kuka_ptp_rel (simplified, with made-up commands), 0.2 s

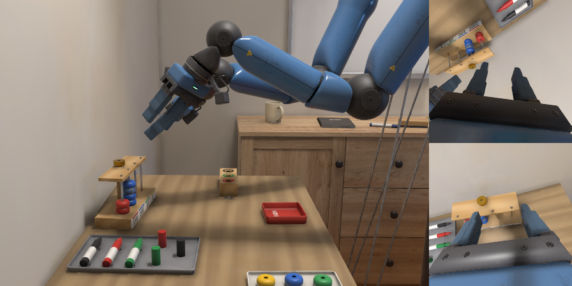R joints -20 21 82 -27 -63 -143, 695 -90 968, 72 -17 -67, -23 -97 0, 76. L joints -10 23 96 0 -78 -41, 686 110 1033, 63 -11 -77, 62 66 42, 46. Torso joints 741. Base. Camera 684 1135 1213, -11 -97 -22, -99 12 0

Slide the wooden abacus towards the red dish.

R: PTP_REL {A1 -0.02, A2 -0.05, A3 -0.04, A4 -0.02, A5 0.06, A6 0.05}
L: PTP_REL {A1 0.01, A2 0.05, A3 -0.07, A4 0.01, A5 0.00, A6 -0.01}
SET_torso({t1 -17.8})
